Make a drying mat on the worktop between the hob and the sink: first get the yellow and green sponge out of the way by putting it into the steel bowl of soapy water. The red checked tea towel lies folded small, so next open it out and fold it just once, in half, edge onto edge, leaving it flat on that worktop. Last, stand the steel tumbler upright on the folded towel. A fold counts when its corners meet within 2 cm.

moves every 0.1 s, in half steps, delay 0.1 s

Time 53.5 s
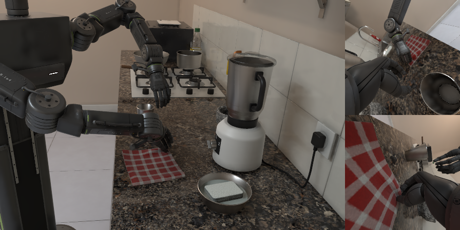C523 R500637493547586520476491597002t512532604i518547605m504546606r490541602l477542592e420582438 L491609531513599503477500597030t513482604i518440605m504439605r490439602l476437592e447532609

hold
Ri500499500
hold
hold
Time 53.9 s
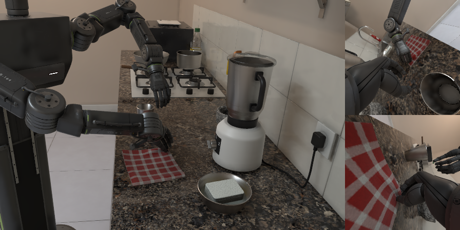C523 R500637493547586520476491597002t513531604i518547606m504546606r490541602l477542592e420582438 L491609531513599503477500597030t513482604i518440605m504439605r490439602l476437592e447532609

Rt500501500
Rr500499500
hold
hold
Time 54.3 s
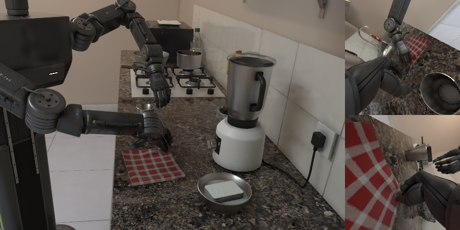C523 R500637493548586520476491597002t513532604i518547606m504546606r490540603l477542592e420582438 L491609531513599503477500597030t513482604i518440605m504439605r490439602l476437592e447532609

Ri500499500m500499500
hold
hold
Rt500501500l500499500
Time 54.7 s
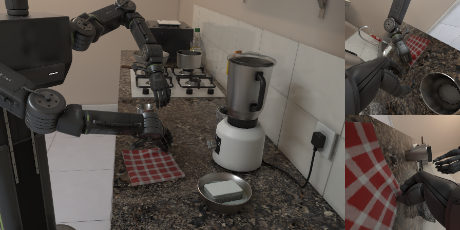C523 R500637493548586520476491597001t513532604i518547606m504545606r490540602l477542592e420582438 L491609531513599503477500597030t513482604i518440605m504439605r490439602l476437592e447532609

hold
Rt500504499i500497499m500499499r500499500
Rt501515495i499491497m500496498
Rt503525487i499485493m500493496
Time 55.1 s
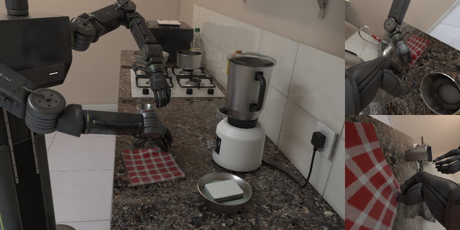C523 R500637493548586520476491597000t513533604i518546606m504544605r490539603l477541592e420582438 L491609531513599503477500597030t513482604i518440605m504439605r490439602l476437592e447532609

Rt505532481i498481490m501490495
R496494497
R495484491i495482491
R494468485i496481491
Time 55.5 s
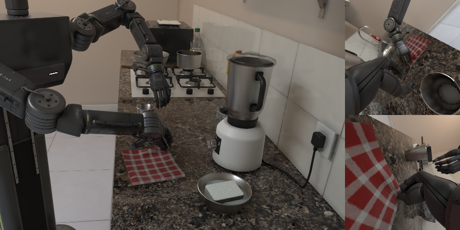C523 R500636493547586520476491597000t513538603i520546606m506544605r490539602l477541592e420581437 L491609531513599503477500597030t513482604i518440605m504439605r490439602l476437592e447532609

R494456481
R493452479
R494464483
R495478491i498480490
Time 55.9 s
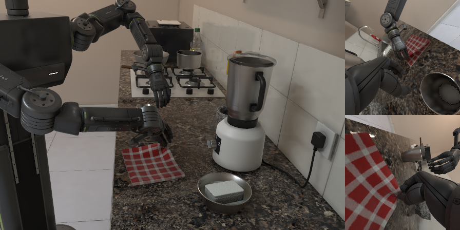C523 R499630490548586520476491597000t513538603i518546606m506544605r490539602l477541592e419579432 L491609531513599503477500597030t513482604i518440605m504439605r490439602l476437592e447532609

hold
hold
hold
hold
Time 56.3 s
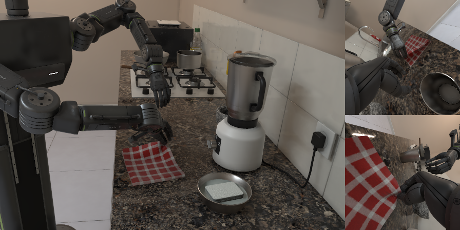C523 R499628489548586520476491597000t513538603i518547606m506544605r490539602l477541592e419578431 L491609531513599503477500597030t513482604i518440605m504439605r490439602l476437592e447532609

hold
Rt504525485i498482491m498492495r500501500l499501500
Rt501510494i499494496m498500498r499509501l498508501
Rt500490501i499508500m499511500r499517501l499517501
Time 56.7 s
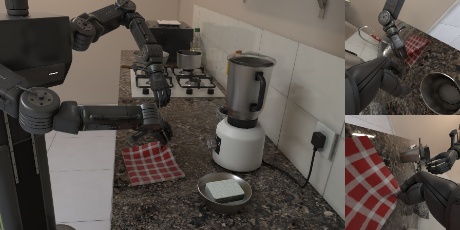C523 R499628489548586520476491597000t514538603i519547606m505544605r489540602l476542592e419578431 L491609531513599503477500597030t513482604i518440605m504439605r490439602l476437592e447532609

Rt499480502i499513499m499515500r500517500l500517500
Rt500477503i499513500m499515501r501510499
Rt500487501i500508500m499508500r501507499l501507499
Rt500496500i500502500
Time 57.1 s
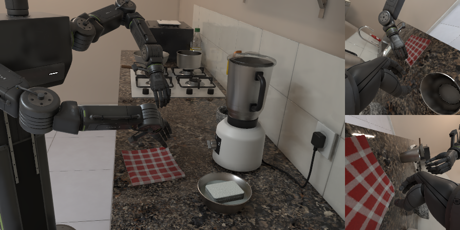C523 R499628489548586520476491597024t513522604i518558605m504558605r489557603l476559592e419578431 L491609531513599503477500597030t513482604i518440605m504439605r490439602l476437592e447532609

hold
R497502506498500500500
R496510518492500497500m500499500e509492511
R494516529488500496500
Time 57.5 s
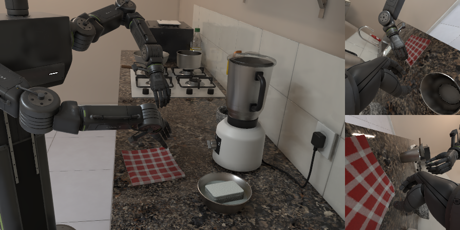C523 R499629489547586520476491597031t513518604i518561605m503561605r490561602l476563592e419578431 L491609531513599503477500597030t513482604i518440605m504439605r490439602l476437592e447532609

R493520535487500494500
R494516529488500496500
R495510520492500497500
hold
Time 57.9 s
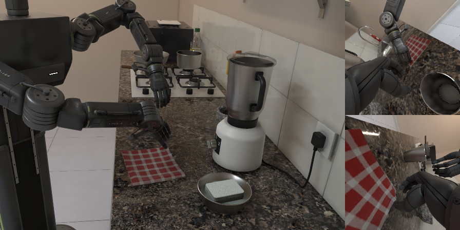C523 R499632495549586514476499597030t513518604i518561605m503560605r490561602l476563592e420577434 L491609531513599503477500597030t513482604i518440605m504439605r490439602l476437592e447532609

hold
hold
hold
hold
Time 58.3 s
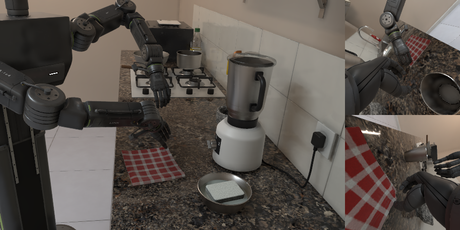C523 R499632495550586513476500597030t513518604i518561605m503560605r490561602l476563592e421577434 L491609531513599503477500597030t513482604i518440605m504439605r490439602l476437592e447532609

hold
hold
hold
R496498499
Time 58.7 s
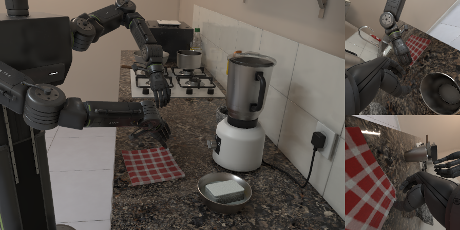C523 R499632495550586513476500597030t513518604i518561605m503560605r490561602l476563592e421577434 L491609531513599503477500597030t513482604i518440605m504439605r490439602l476437592e447532609

hold
hold
hold
hold
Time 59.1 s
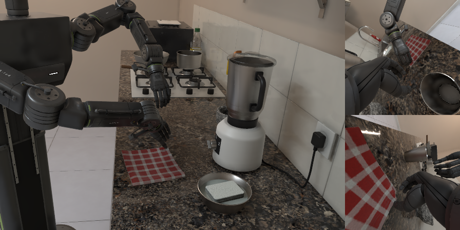C523 R499632495550586513476500597030t513518604i518561605m503560605r490561602l476563592e421577434 L491609531513599503477500597030t513482604i518440605m504439605r490439602l476437592e447532609

hold
hold
hold
hold
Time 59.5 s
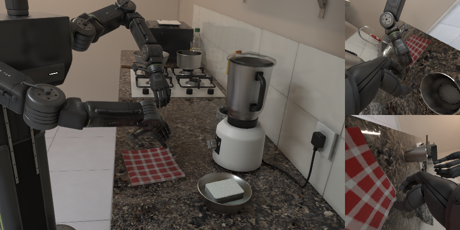C523 R499632495550586513476500597030t513518604i518561605m503560605r490561602l476563592e421577434 L491609531513599503477500597030t513482604i518440605m504439605r490439602l476437592e447532609

hold
hold
hold
hold
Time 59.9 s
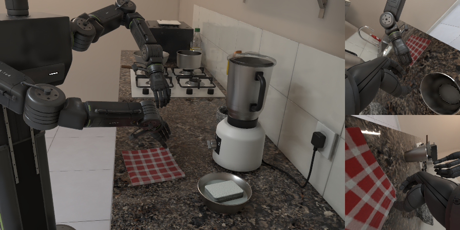C523 R499632495550586513476500597030t513518604i518561605m503560605r490561602l476563592e421577434 L491609531513599503477500597030t513482604i518440605m504439605r490439602l476437592e447532609

hold
hold
hold
hold
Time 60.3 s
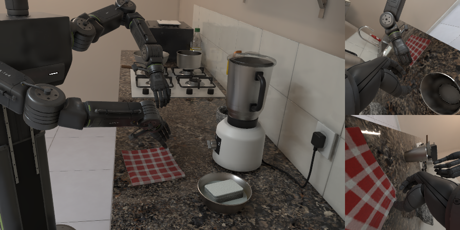C523 R499632495550586513476500597030t513518604i518561605m503560605r490561602l476563592e421577434 L491609531513599503477500597030t513482604i518440605m504439605r490439602l476437592e447532609

hold
hold
hold
hold
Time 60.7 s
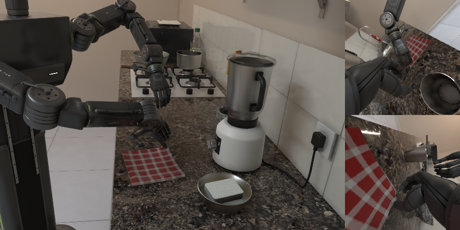C523 R499632495550586513476500597030t513518604i518561605m503560605r490561602l476563592e421577434 L491609531513599503477500597030t513482604i518440605m504439605r490439602l476437592e447532609

hold
hold
hold
hold
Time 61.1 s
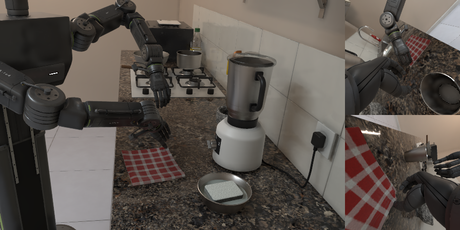C523 R499632495550586513476500597030t513518604i518561605m503560605r490561602l476563592e421577434 L491609531513599503477500597030t513482604i518440605m504439605r490439602l476437592e447532609

hold
hold
hold
hold
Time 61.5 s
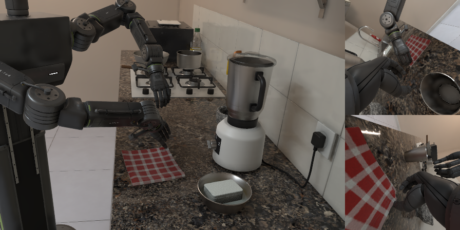C523 R499632495550586513476500597030t513518604i518561605m503560605r490561602l476563592e421577434 L491609531513599503477500597030t513482604i518440605m504439605r490439602l476437592e447532609

hold
hold
hold
hold
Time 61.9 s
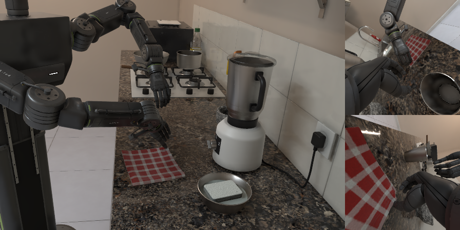C523 R499632495550586513476500597030t513518604i518561605m503560605r490561602l476563592e421577434 L491609531513599503477500597030t513482604i518440605m504439605r490439602l476437592e447532609

hold
hold
hold
hold
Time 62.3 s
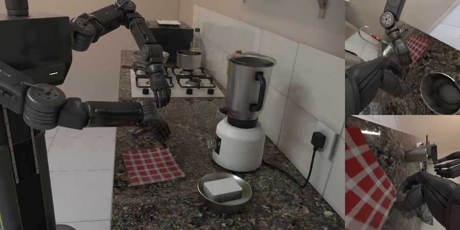C523 R499632495550586513476500597030t513518604i518561605m503560605r490561602l476563592e421577434 L491609531513599503477500597030t513482604i518440605m504439605r490439602l476437592e447532609

hold
hold
hold
hold
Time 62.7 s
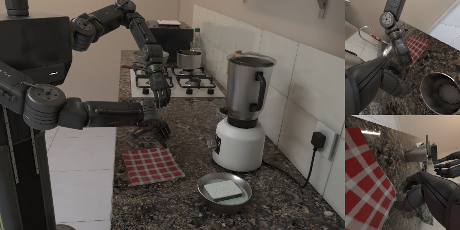C523 R499632495550586513476500597030t513518604i518561605m503560605r490561602l476563592e421577434 L491609531513599503477500597030t513482604i518440605m504439605r490439602l476437592e447532609

hold
R492502497506500501500
R487504492512498504500
R483510490517496506500
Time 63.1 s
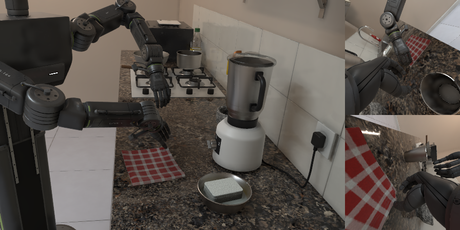C523 R498633495550586514476498597030t513518604i518561605m503560605r490561602l476563592e421577434 L491609531513599503477500597030t513482604i518440605m504439605r490439602l476437592e447532609

R483514488517496506500
R487520492514498504500
R490520497
R494516499
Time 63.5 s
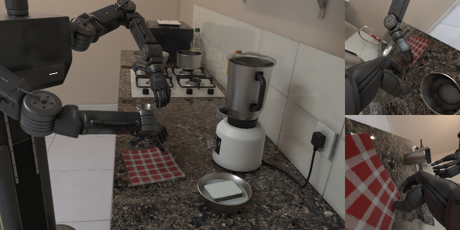C523 R496635494547586522474489596030t513518604i518561605m503560605r490561602l476563592e418581433 L491609531513599503477500597030t513482604i518440605m504439605r490439602l476437592e447532609

hold
hold
hold
hold
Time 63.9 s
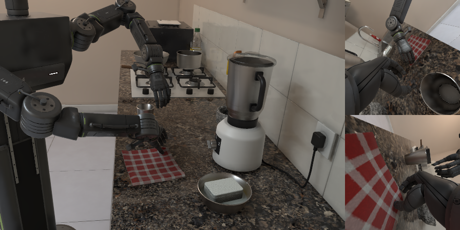C523 R496637494547585523474488596030t513518604i518561605m503560605r490561602l476563592e418583434 L491609531513599503477500597030t513482604i518440605m504439605r490439602l476437592e447532609

hold
hold
hold
hold
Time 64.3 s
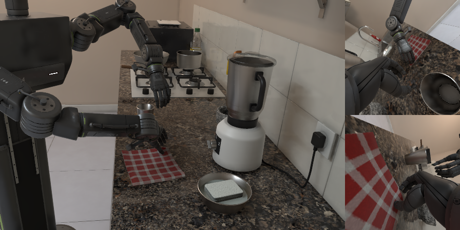C523 R496637494547585523474488596030t512518604i518561605m503560605r490561602l476563592e418583434 L491609531513599503477500597030t513482604i518440605m504439605r490439602l476437592e447532609

hold
hold
hold
Rt500500501
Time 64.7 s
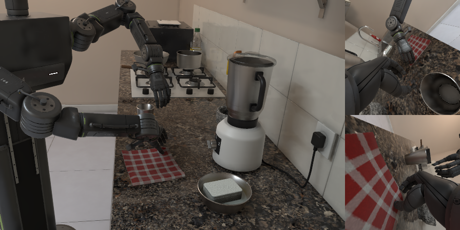C523 R496637494547585523474488596030t512518604i518561605m503560605r490561602l476563592e418583434 L491609531513599503477500597030t513482604i518440605m504439605r490439602l476437592e447532609

hold
hold
Rt501500500
hold
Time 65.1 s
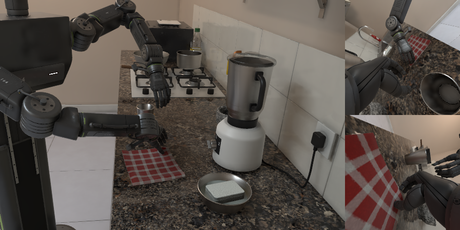C523 R496637494547585523474488596029t512518605i518561605m503560605r490561602l476563592e418583434 L491609531513599503477500597030t513482604i518440605m504439605r490439602l476437592e447532609

hold
hold
hold
hold
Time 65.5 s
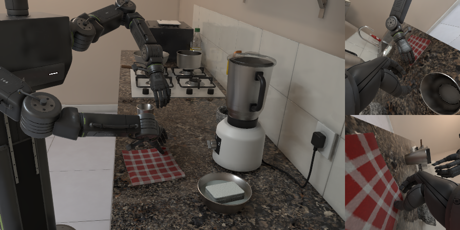C523 R496637493547585523474488596029t512518605i518561605m503560605r490561602l476563592e418583434 L491609531513599503477500597030t513482604i518440605m504439605r490439602l476437592e447532609

hold
Rt502499500
hold
hold
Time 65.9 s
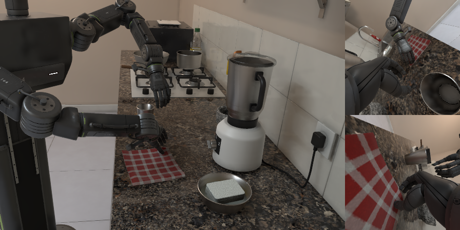C523 R496637494547585523474488596029t512518605i518561605m503560605r490561602l476563592e418583434 L491609531513599503477500597030t513482604i518440605m504439605r490439602l476437592e447532609

hold
hold
hold
hold
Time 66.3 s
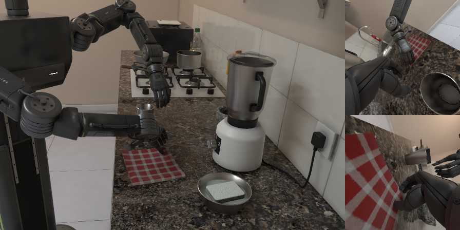C523 R496637494547585523474488596030t512518605i518561605m503560605r490561602l476563592e418583434 L491609531513599503477500597030t513482604i518440605m504439605r490439602l476437592e447532609

hold
Rt501503500i500498500m500498500r500497500l500496500
Rt500505500i500496500m500496500r500495500l500494500
Rt500505500i500496500m500496500r500495500
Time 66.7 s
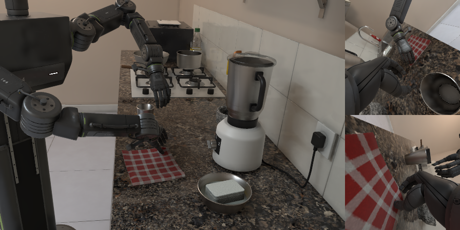C523 R496637494547585523474488596029t512518605i518560605m503560605r490560602l476562592e418583434 L491609531513599503477500597030t513482604i518440605m504439605r490439602l476437592e447532609

Rt500505500i500496500m500496500r500495500l501495500
Rt501505500i500496500m500496500r500496500
Ri500496500m500496500
Rt501507498i500497499m500499500r500496500l500497500
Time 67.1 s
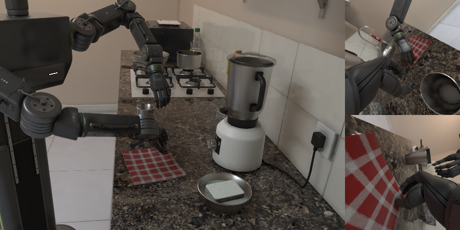C523 R496637493547586523474488596016t512525605i518554605m503554605r490553602l477555592e418583434 L491609531513599503477500597030t513482604i518440605m504439605r490439602l476437592e447532609

Rt502519493i500491497m500496498r500496500l500496500
Rt503526488i499487495m500493497r500496500l500496500
Rt502518492i499491497m500495498
Rt501511496i500493498
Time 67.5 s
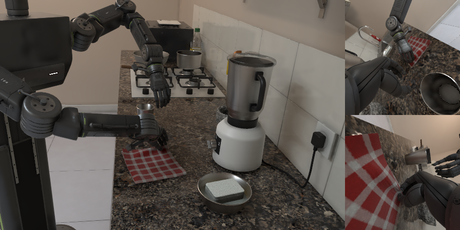C523 R496637494547586523474488596000t513537601i518550604m503550604r490549602l477551592e418583434 L491609531513599503477500597030t513482604i518440605m504439605r490439602l476437592e447532609

Rt501508497i500493498m500498500
Rt501505498i500494498r500499500l500499500
Rt500502500i500495499m500498500r500498500l500498500
Rt500499500i500497499m500499500
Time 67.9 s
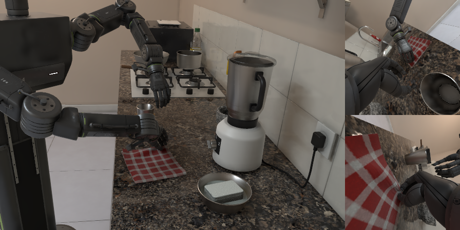C523 R496637494547585523474488596000t513537601i518551604m503550604r490547602l477549592e418583434 L491609531513599503477500597030t513482604i518440605m504439605r490439602l476437592e447532609

Rt500499501i500497500
Rt500498501
Rt500498501i500499500
Rt500498501r500499500l500499500
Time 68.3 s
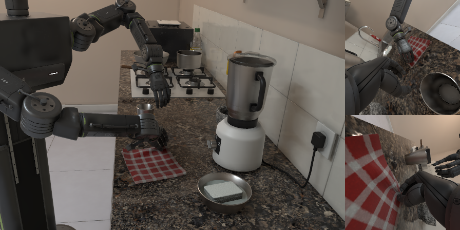C523 R496637494547585523474488596002t513535603i518549605m503550604r490546602l477548592e418583434 L491609531513599503477500597030t513482604i518440605m504439605r490439602l476437592e447532609

Rt500498501m500500501
Rt500498501
hold
Rl500499500
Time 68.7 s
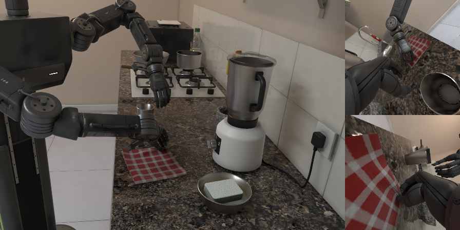C523 R496637494547585523474488596004t513532604i518549605m503550605r490545602l477547592e418583434 L491609531513599503477500597030t513482604i518440605m504439605r490439602l476437592e447532609

Rt500499500i500501500r500501500l500501500
R496496499t500496501i500503501m500502500r500505500l499505500
Rt500493501i500505501m500504500r500507500l499509500
Rt500493500m500505500r500508500l500507500
